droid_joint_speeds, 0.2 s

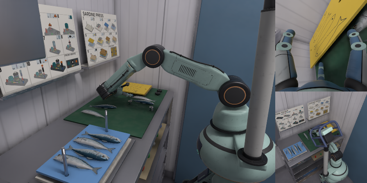R joints -2 58 71 -80 81 -45, 604 -219 967, 2 -97 -24, 0 24 -97, 142, tips 0 -82 147, 71 41 147, -71 41 147. Torso joints 280. Base. Camera 123 815 1381, 31 -88 -36, -94 -35 4

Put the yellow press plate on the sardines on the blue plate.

[0.07, 0.03, 0.04, -0.15, -0.02, 0.08, 0.00, 0.000, 0.000, 0.000, 0.000, 0.000, 0.000, 0.000, 0.000, 0.000, 0.000, 0.000, 0.000, 0.00]
